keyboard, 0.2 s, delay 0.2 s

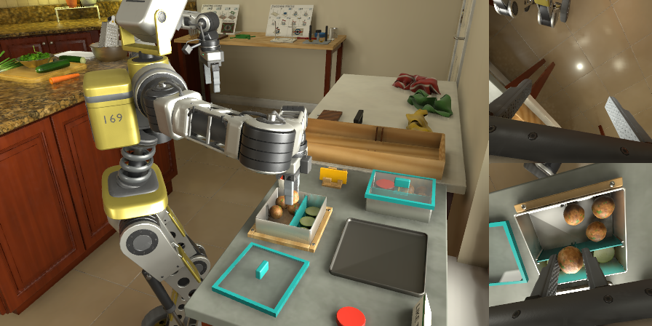R 102 543 879, 0 100 -1, 40 1 91, 34. L -127 388 1389, 0 100 0, -32 0 95, 110. Base. Camera 637, -2 45 89, 100 4 0

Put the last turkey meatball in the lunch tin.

R> x1
